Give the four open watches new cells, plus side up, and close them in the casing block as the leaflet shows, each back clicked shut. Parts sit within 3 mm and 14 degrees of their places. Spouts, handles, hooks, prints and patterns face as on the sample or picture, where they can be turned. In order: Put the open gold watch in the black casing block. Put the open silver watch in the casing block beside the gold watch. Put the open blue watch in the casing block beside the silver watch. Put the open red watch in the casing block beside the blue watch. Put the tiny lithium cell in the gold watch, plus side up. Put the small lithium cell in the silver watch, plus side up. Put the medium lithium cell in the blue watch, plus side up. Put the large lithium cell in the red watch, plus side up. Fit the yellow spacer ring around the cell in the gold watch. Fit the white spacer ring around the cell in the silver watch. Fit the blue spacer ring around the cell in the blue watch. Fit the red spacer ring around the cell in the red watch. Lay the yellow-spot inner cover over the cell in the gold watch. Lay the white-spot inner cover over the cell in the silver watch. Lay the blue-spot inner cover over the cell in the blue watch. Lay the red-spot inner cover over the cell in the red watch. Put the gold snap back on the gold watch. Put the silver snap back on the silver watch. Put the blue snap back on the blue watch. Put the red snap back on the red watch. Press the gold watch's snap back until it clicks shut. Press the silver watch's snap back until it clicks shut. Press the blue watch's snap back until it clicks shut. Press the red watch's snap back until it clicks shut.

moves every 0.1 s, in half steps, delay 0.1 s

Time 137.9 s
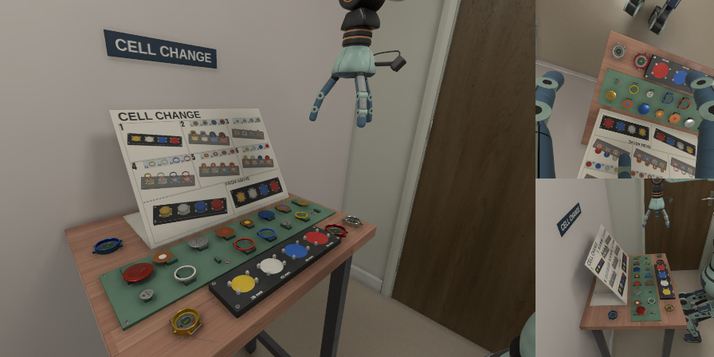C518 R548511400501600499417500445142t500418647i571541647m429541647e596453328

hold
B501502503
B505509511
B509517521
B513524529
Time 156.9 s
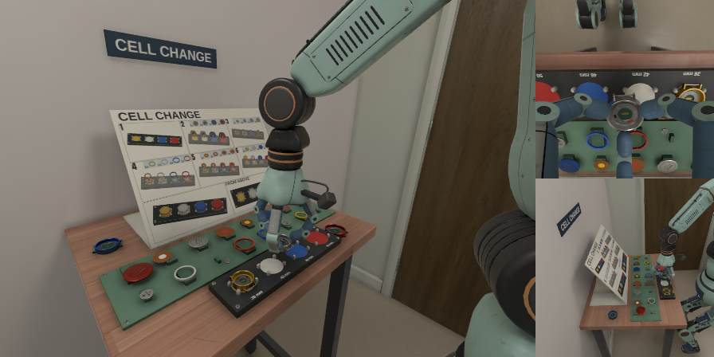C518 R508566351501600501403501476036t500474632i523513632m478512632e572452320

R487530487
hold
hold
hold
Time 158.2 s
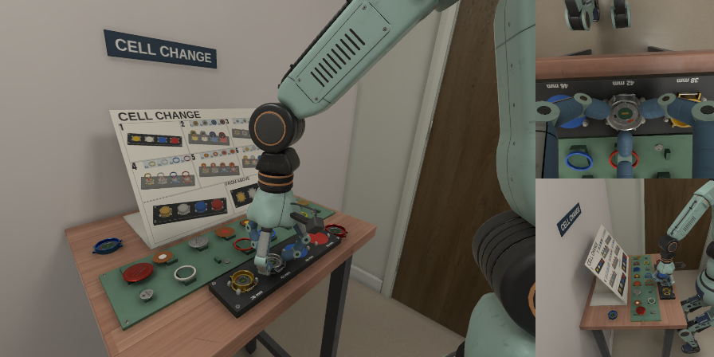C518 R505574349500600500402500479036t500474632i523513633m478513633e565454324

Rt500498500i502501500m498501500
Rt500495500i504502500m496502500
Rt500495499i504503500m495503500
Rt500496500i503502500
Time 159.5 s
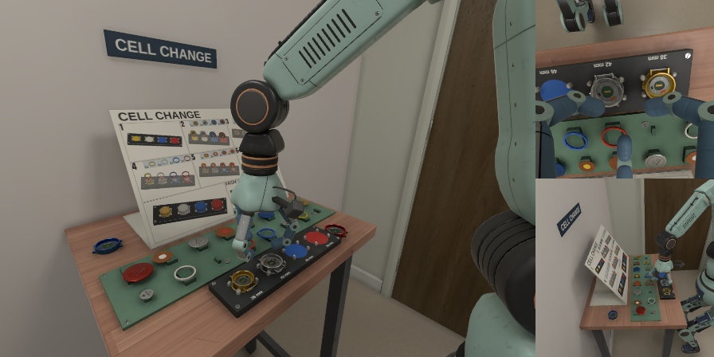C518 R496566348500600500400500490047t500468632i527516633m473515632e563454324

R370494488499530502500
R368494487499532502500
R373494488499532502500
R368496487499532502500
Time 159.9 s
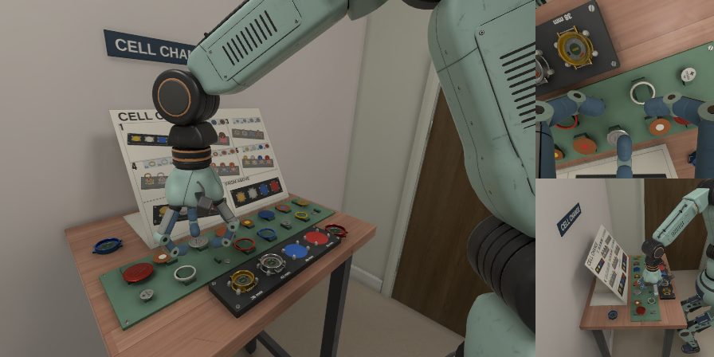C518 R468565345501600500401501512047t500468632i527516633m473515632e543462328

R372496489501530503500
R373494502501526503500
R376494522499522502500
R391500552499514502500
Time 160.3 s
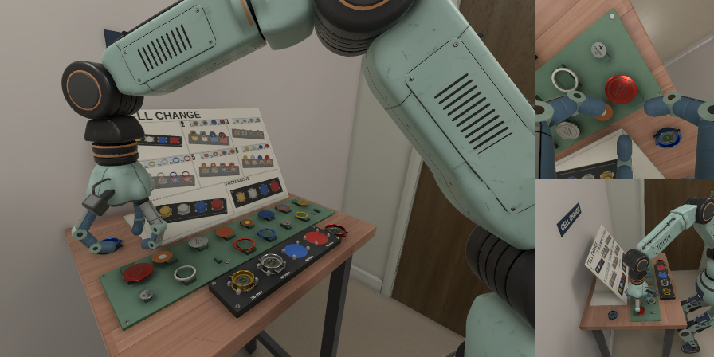C518 R440563344501600500406501534047t500468632i527516633m473515632e522476329

R412508583501506503500
R439526587
R460552572
R476560544
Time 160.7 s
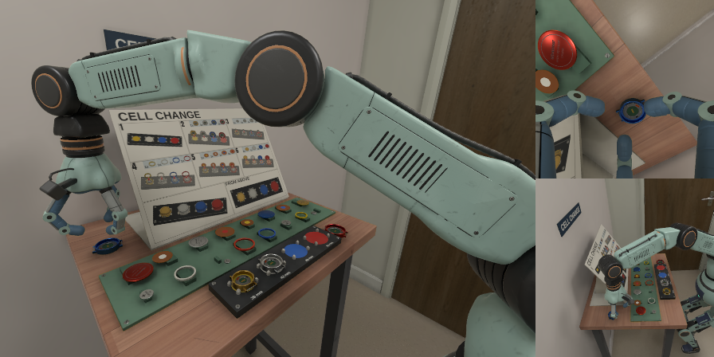C518 R421566358501600500409501541047t500468632i527516633m473515632e504500335

R490552522
R495532509
R499514502
hold
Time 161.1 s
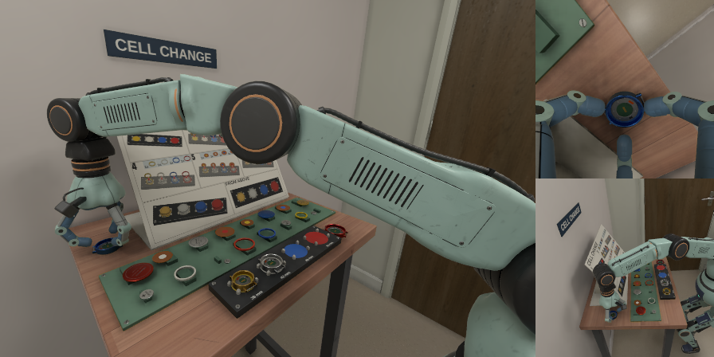C518 R417576364500600500409500541047t500468632i527516633m473515632e500510338

R500500500
hold
R502502501
R503508502
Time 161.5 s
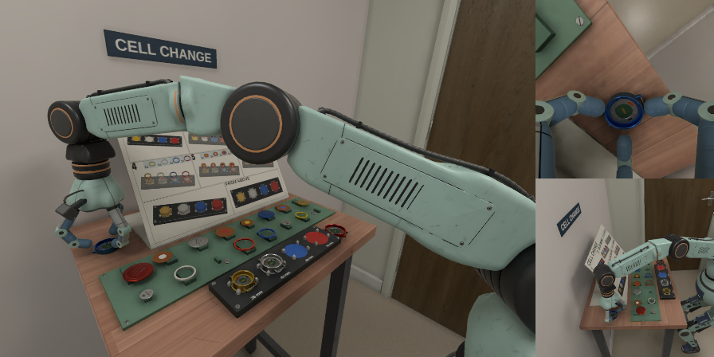C518 R417577364500600500409500540047t500468632i527516633m473515632e500509338

R503512502
R500512500
R500508500
hold
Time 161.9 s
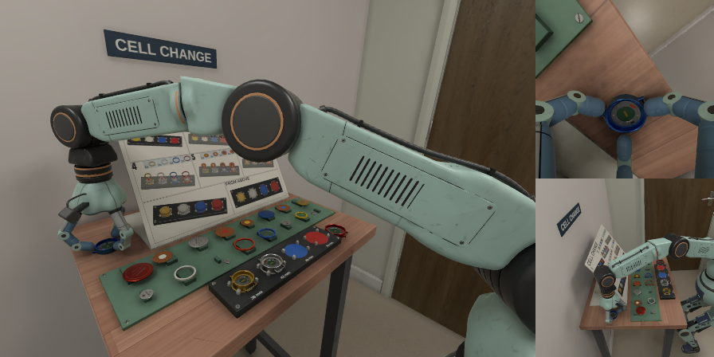C518 R418579364500600500409500540047t500468632i527516633m473515632e501509338

hold
hold
Rt500505500i495498500m504498500
hold
Ri496498500m504498500
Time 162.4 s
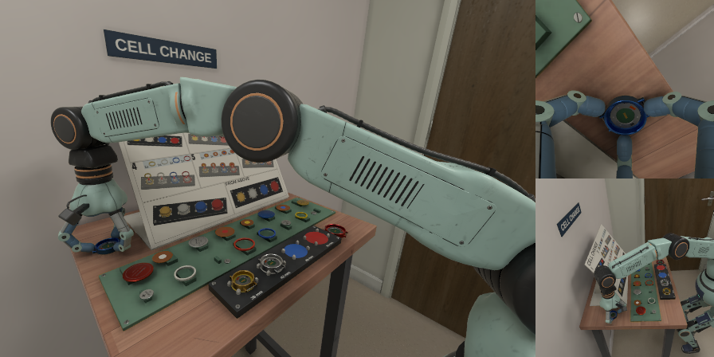C518 R418579364500600500409500540046t500469632i527515633m473515632e501509338

Rt500500499i497498498
Rt500502498i493496496m507496497
Rt500505497i490494495m510495495
R500500500t500505498i492495497m508496496
R500498500t500503500i495497499m504498499
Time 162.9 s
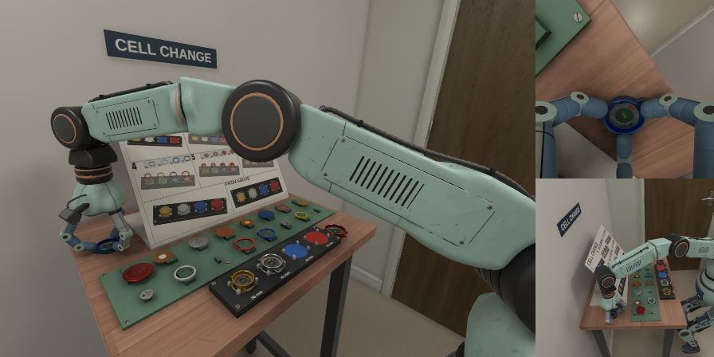C518 R418579364500600500409500540040t500471632i524514632m476513632e501509338

R500492500t500503499i495497498m505497498
R500472500t500504498i494497497m506497497
R503454495t500505498i493496497m507496497
R516444472
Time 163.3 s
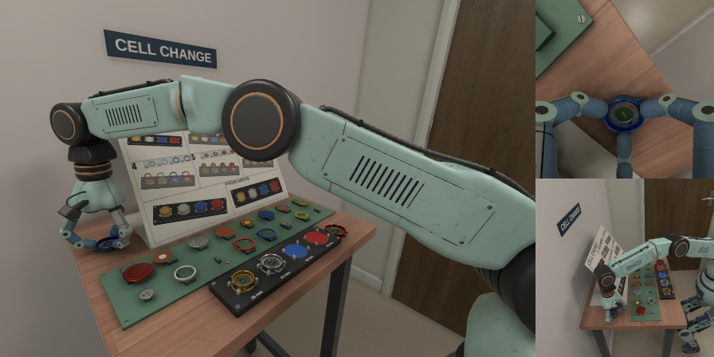C518 R418576364500600500409500540040t500471632i523513633m476513632e501508338

R531442447t500506497i492495496m508495496
R550456423
R568472412500502500500
R593484437498514499500
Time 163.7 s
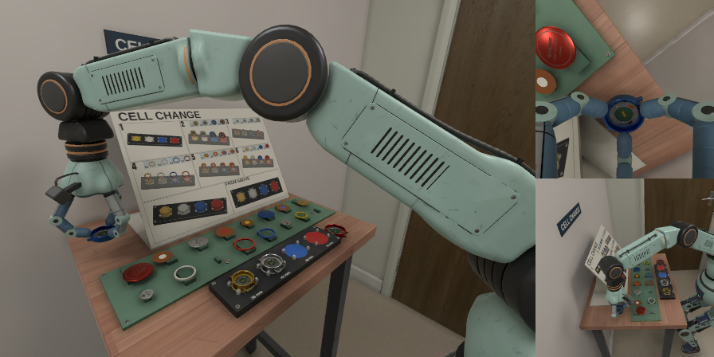C518 R424565354500600500409499540039t500471633i523513633m476513632e509492333

R612492471498528499500
R621496504498542499500
R622498521499550497500
R624500526499554497500
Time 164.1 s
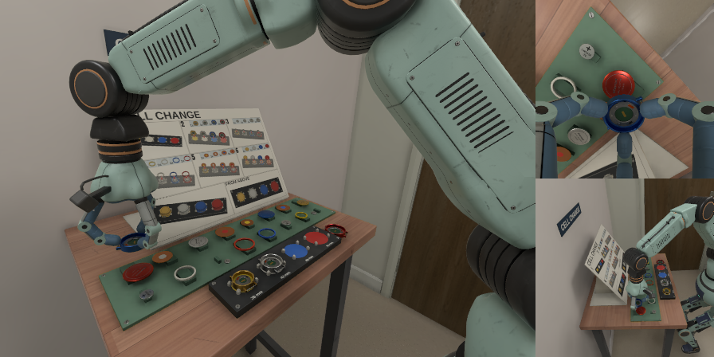C518 R447563346499600500418499557039t500471633i523513633m476513632e528471330

R621502527499554497500
R621500527498554499500
R623500528498554499500
R623500528499554497500
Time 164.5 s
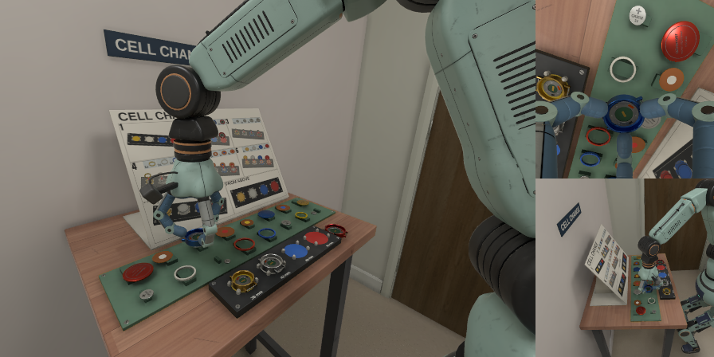C518 R473563351499600500447499585039t500471633i523513633m476513632e548460329

R621500527499552497500
R621500527499552497500
R616502527499552497500
R600516524501546498500m507494495
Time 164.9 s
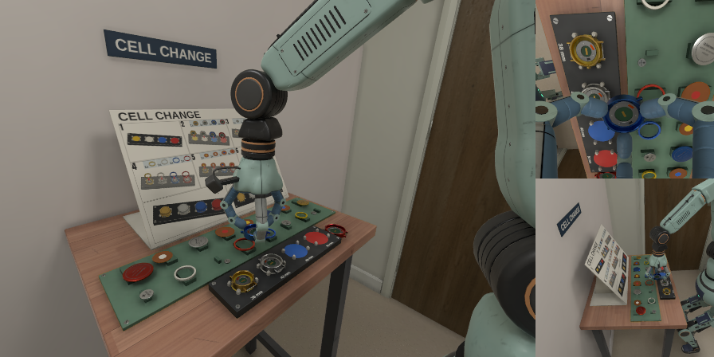C518 R500563357499600500484500599039t500471633i523513633m476513632e566453324

R578530518501538498500
R547536511499528497500
R522534506499520497500
R507522504501510498500
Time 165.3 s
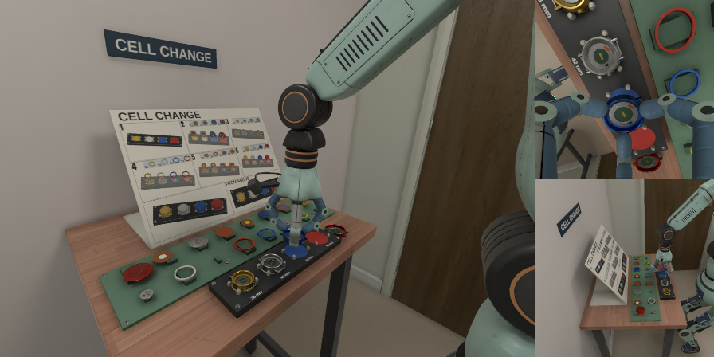C518 R517568361499600500514500599039t500471633i523513633m476513632e572452320

hold
hold
R500500500500500500500i493494496
hold
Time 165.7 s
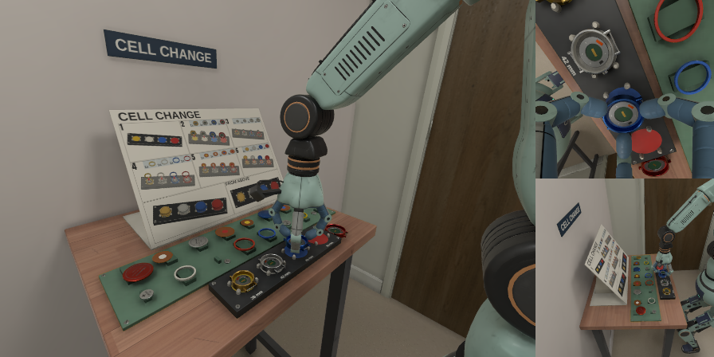C518 R518571361500600500518500598039t500471633i523513633m476513632e571452321

R499508502
R499516502500498500500
R499516502
R499512502
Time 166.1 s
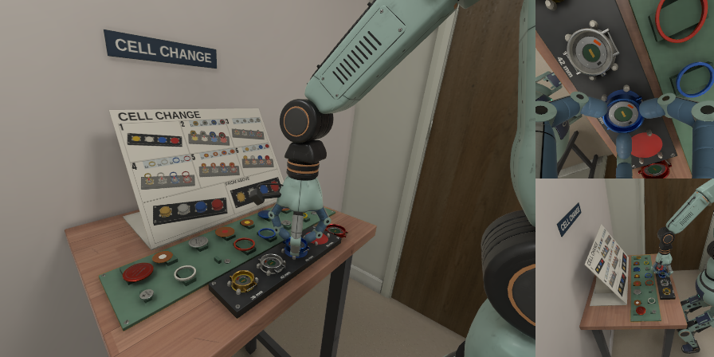C518 R518573361500600500518500598039t500471633i523513633m476513632e570452321

R500508500
hold
hold
Rt500505498i495496497m505495497
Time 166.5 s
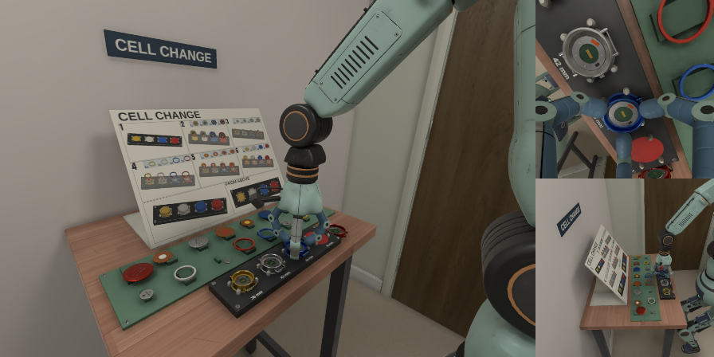C518 R518575362500600500517500598039t500471633i523513633m476513632e569453322

Rt500502499i498499499m502498499
Rt500499500i501501500m499501500
Rt500497500i503502500m497502500
Rt500496500
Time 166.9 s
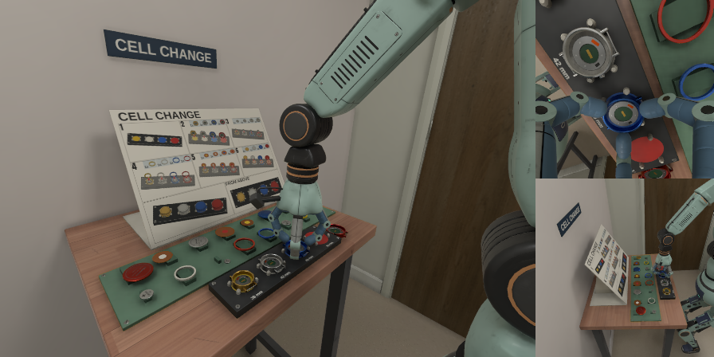C518 R518575362500600500518500598040t500470633i524513633m476513632e569453322

Rt500498500i504502500m497502500
R500498500
R500484500
R504468505i500501500
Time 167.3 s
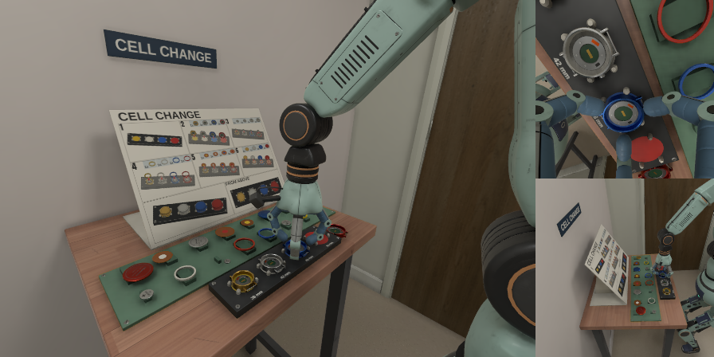C518 R518574362500600500518500598048t500467633i528515633m473515632e569453322

R522462525t500501500
R545464550m500501501
R567476575
R580490589m500501500
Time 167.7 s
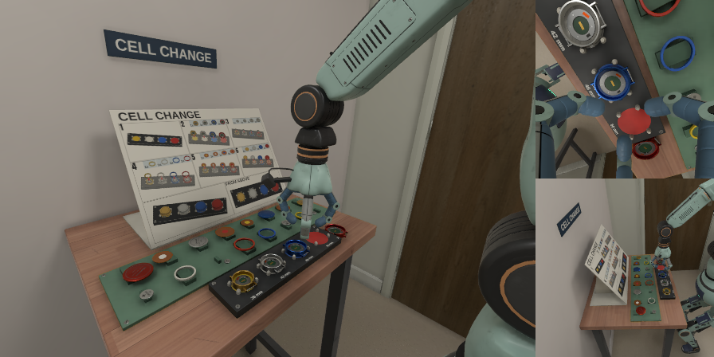C518 R525566369499600500518500598048t500468633i527516633m472516633e573452318

R588496596
R588500596
R575520581502502497500
R556542563
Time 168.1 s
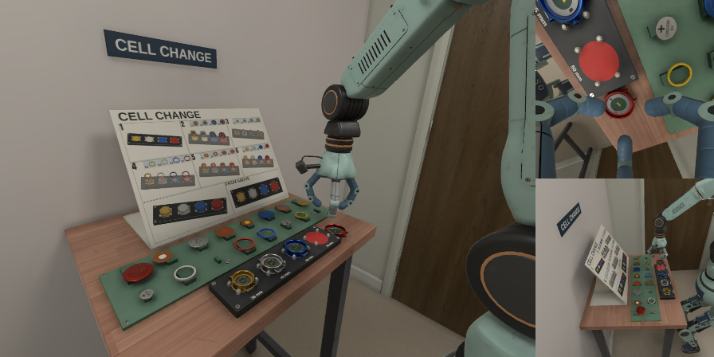C518 R543566389499600499518501598048t500468633i527516633m472516632e570453322

R533548538
R516542516
R505526503
R500510500
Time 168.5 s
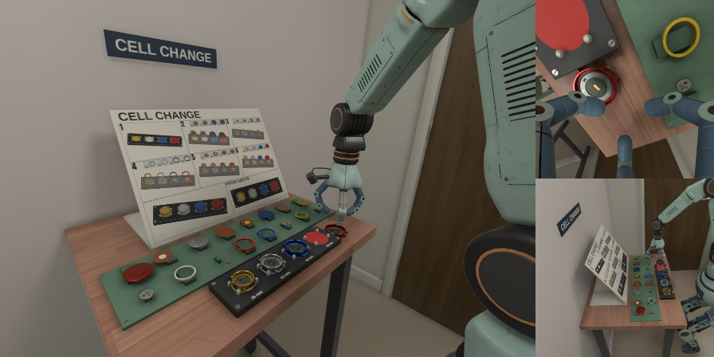C518 R549575396500600500518500598048t500468633i527516633m472516632e566455332

hold
R500500500
R500500500
R500506500
R500514500
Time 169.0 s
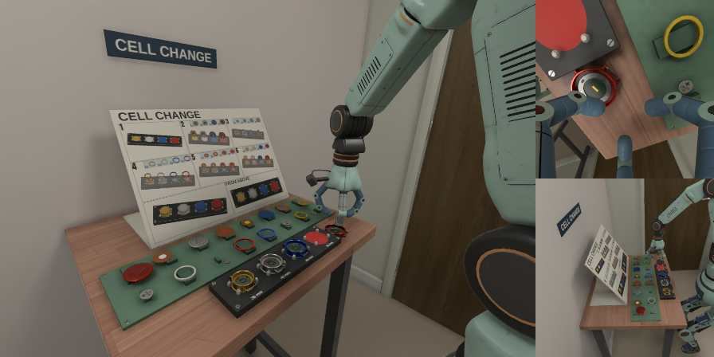C518 R549576396500600500518500598048t500468633i527516633m472516632e566455332

R500514500
R500512500
R505506503
R510502511
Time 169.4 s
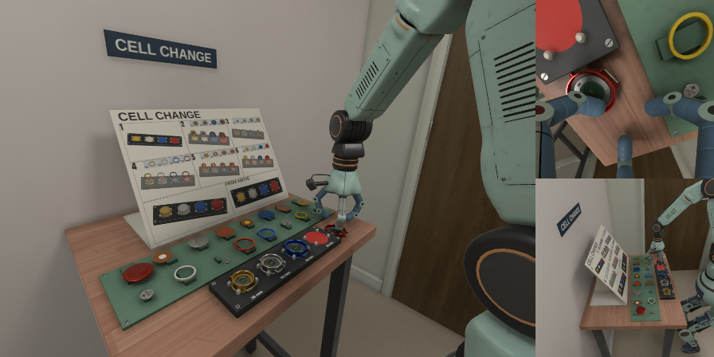C518 R549578396500600500518500598048t500468633i527516633m472516632e565456334

R513500513
R513500513
R512500512
R512500512
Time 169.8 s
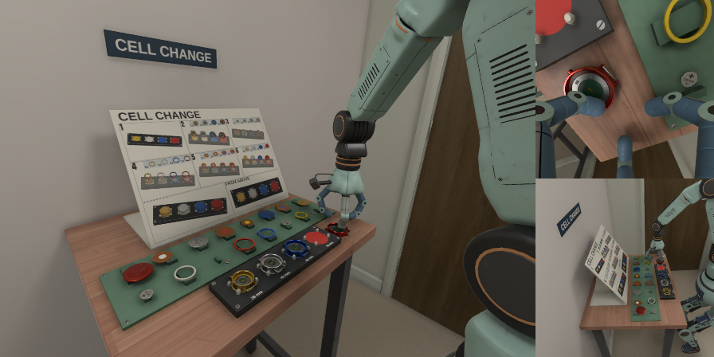C518 R552578398500600500519500598048t500468633i527516633m472516632e565456336

R512500514
R512498512
R507492504
R500488496
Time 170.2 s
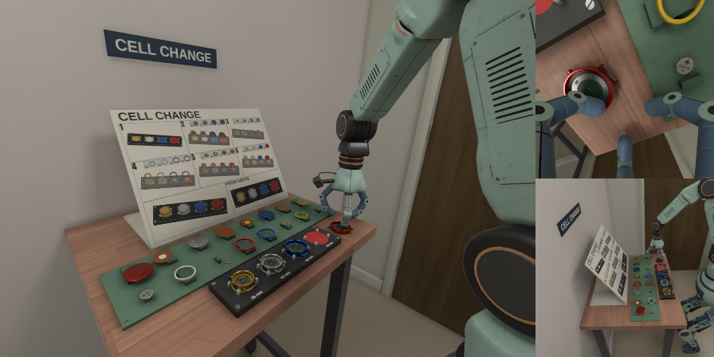C518 R554578401500600500519500598048t500468633i527516633m472516632e566457337

R493490484500494500500
R488494472500486500500
R485498463500480500500
R485500463500478500500
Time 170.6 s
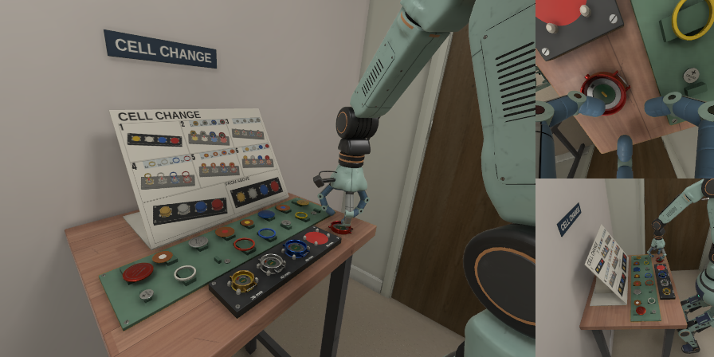C518 R553576396500600500512500599048t500468633i527516633m472516632e566456334

R486500469500482500500
R489500475500486500500
R495500485500492500500
hold
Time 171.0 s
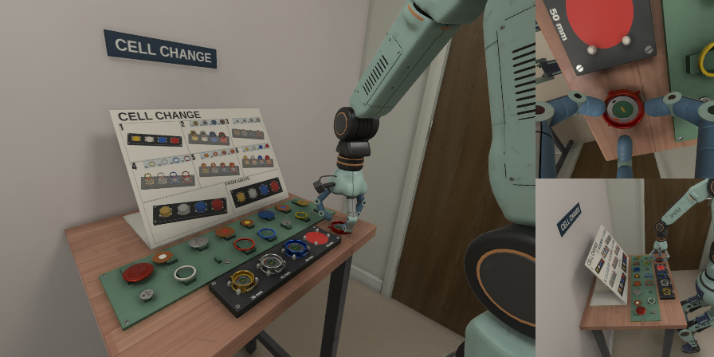C518 R550576390500600501499499600048t500468633i527516633m472516632e567454329

hold
hold
R502506501t500498502i502501502m498501503
R502512501500502500500
R502514501t500498502i502501502
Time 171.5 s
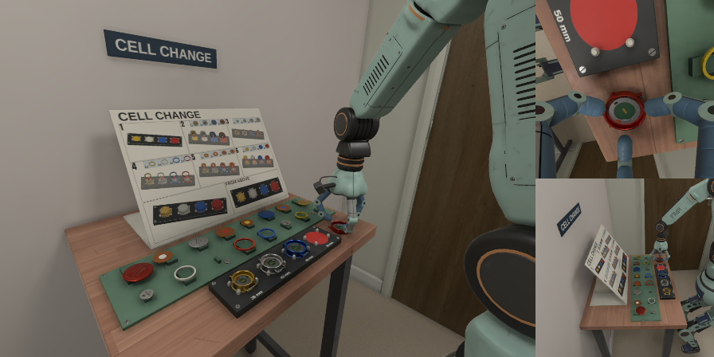C518 R550577390500600500499500600049t500468633i528516633m472516633e567454329

R500510500
R500506500
hold
R500500500
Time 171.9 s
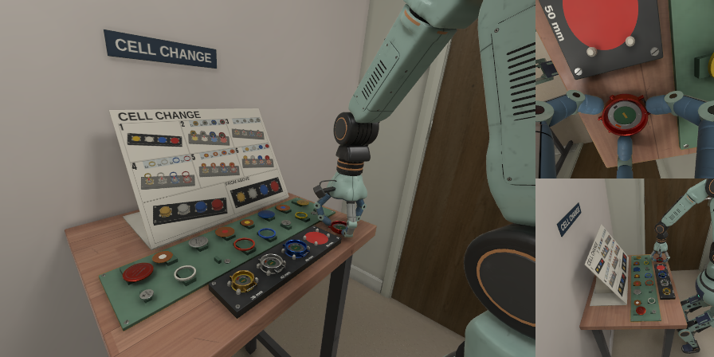C518 R550579390500600500499500600052t500466635i529517635m470517635e567455330

hold
Rt500507497i495497497m505497497
Rt500513497i490494497m510494497
Rt500511498i490494498m510494498
Rt500498500i499499500m501499500
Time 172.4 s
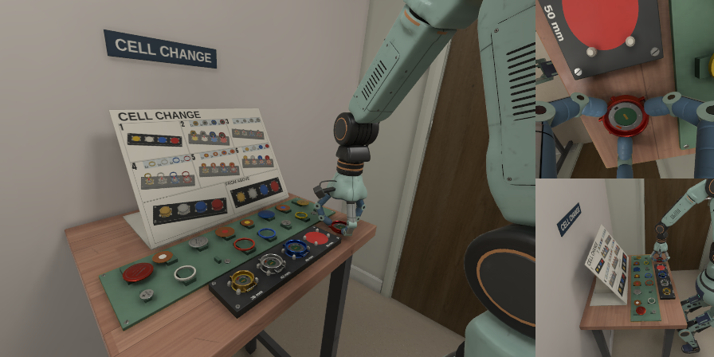C518 R550579390500600500499500600045t500471634i527516634m473516634e567455330

Rt500500498i495497497m505497497
Rt500504497i492495495m508495495
R500500500t500505497
R500494500
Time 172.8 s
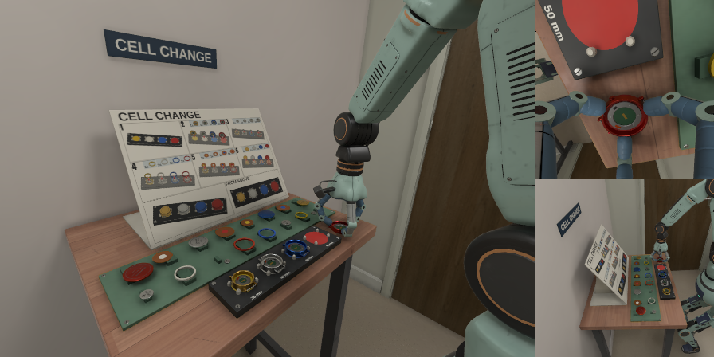C518 R550579390500600500499500600046t500469634i527515634m473515634e567455330

R500488500500498500500
R500478500500480500500
R498470499500460500500
R498466496500442500500
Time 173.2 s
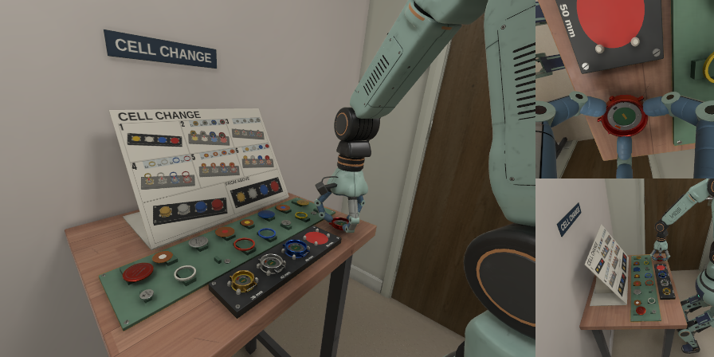C518 R550575390500600501489500599045t500469633i527515634m473515634e567454328

R494468494498428499500
R489474491498422499500
R484476488500420500500
R481482484500422500500
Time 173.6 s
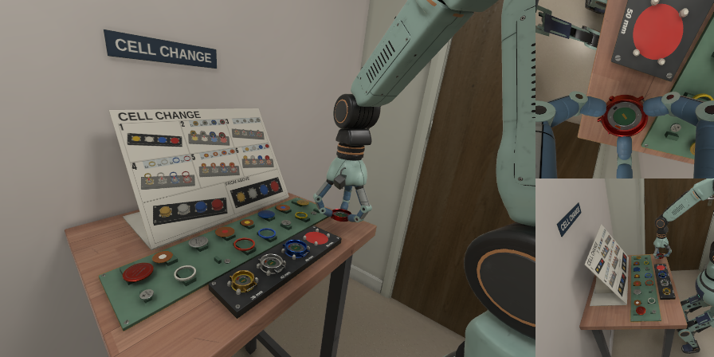C518 R548569389500600500440500580045t500469633i527515634m473515634e569453323

R479486481501420498500
R477492480500420500500
R475494479500420500500
R477496480500422500500
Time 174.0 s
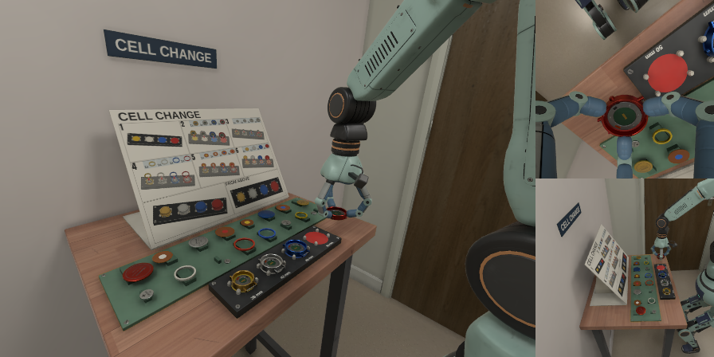C518 R544566384500600500405500532045t500469633i527515634m473515634e570452320

R477498480500420500500
R474500480500418500500
R474500480500418500500
R477502480500420500500
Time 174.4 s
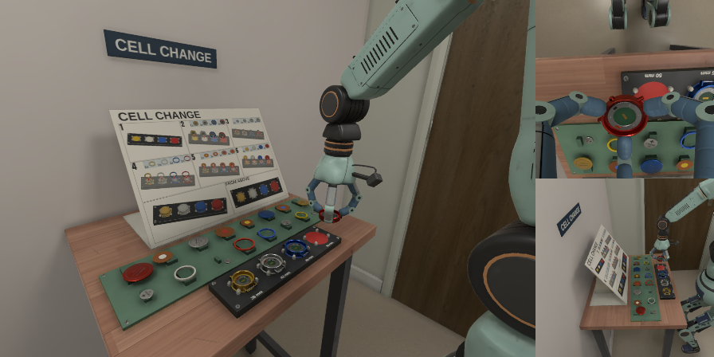C518 R538566380500600500404500472045t500469633i527515634m473515634e572452318

R477506480500422500500
R477510480500420500500
R478514482500420500500
R483518485500422500500
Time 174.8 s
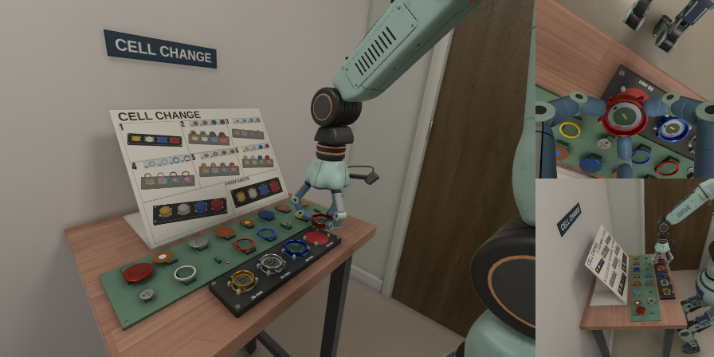C518 R534568376500600500436500423045t500469633i527515634m473515634e572452318

R489522491500430500500
R496516495500456500500
hold
hold
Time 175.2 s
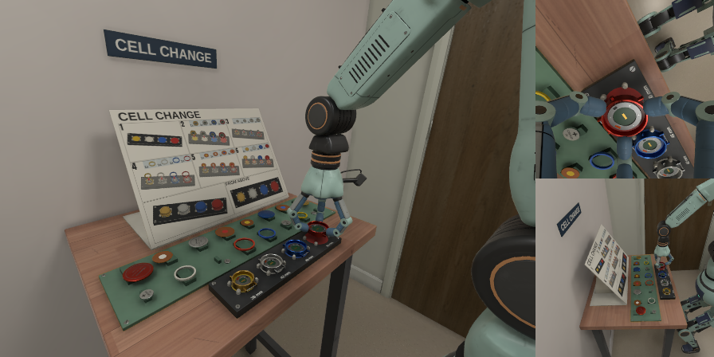C518 R532571374500600500473500404045t500469633i527515634m473515634e571452320

hold
R500508500500500500500
R500518500
R500520500500498500500
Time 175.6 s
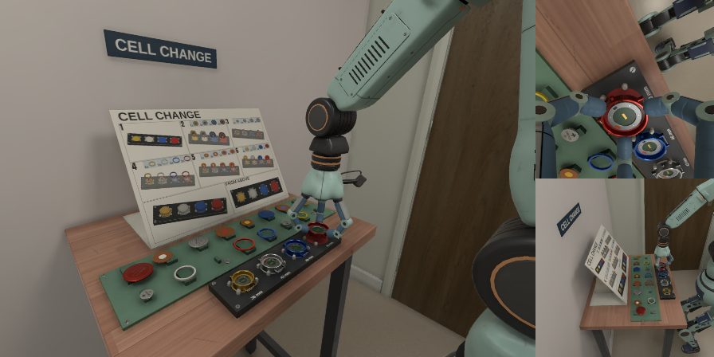C518 R532573374500600500473500404045t500469633i527515634m473515634e570452321

R500516500
R500510500
hold
hold
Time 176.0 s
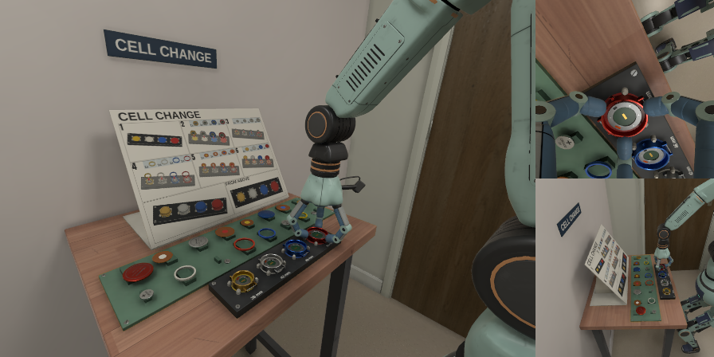C518 R532575374500600500474500403045t500469633i527515634m473515633e569453323

Rt500502499i496498499m503498499
Rt500500501i499500500m501500500
Rt500498503i502501500m498501500
Rt500497504i502501500m498501501
Rt500496504m498501501
Rt500497503
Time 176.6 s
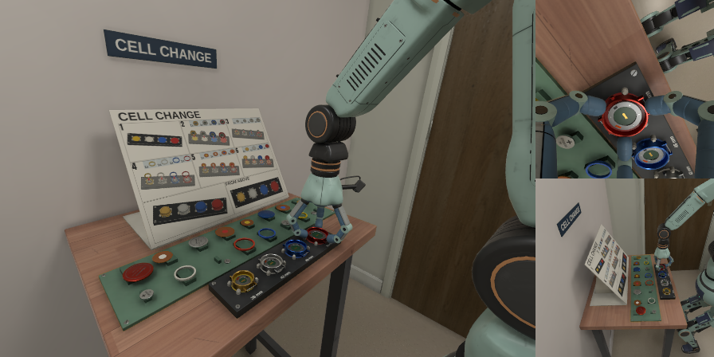C518 R532575374500600500474500404049t500469635i529516634m472516634e569453322

Rt500495504
Rt500496502
R500498500t500494502
R500490500
